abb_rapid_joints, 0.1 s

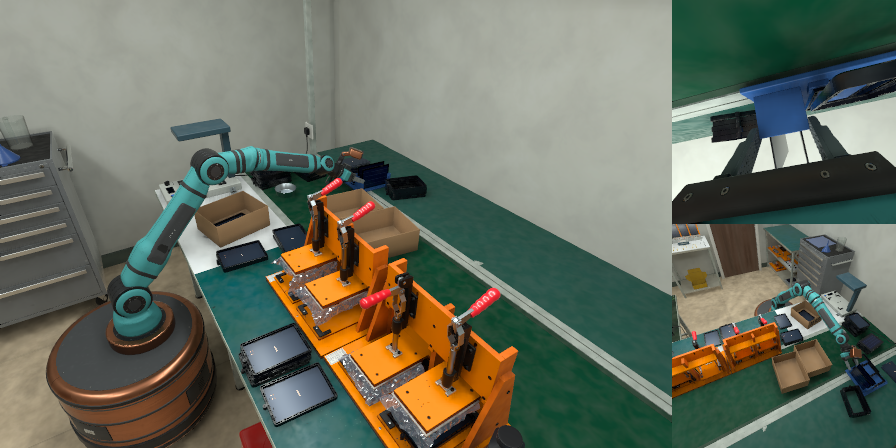R joints -6 38 71 -32 14 35, 1188 96 70, 86 -3 -51, 3 100 0, 66. Base. Camera 169 -1444 967, 42 73 -54, 86 -50 -1
MoveAbsJ [-6.3,38.3,70.7,-31.8,13.6,35.1], vmax, fine, tool0;
g_MoveTo 65.6;
Set_base [0.0,0.0,0.0];

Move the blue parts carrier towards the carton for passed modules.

MoveAbsJ [-6.2,34.8,76.0,-28.0,13.5,31.6], vmax, fine, tool0;
g_MoveTo 55.7;
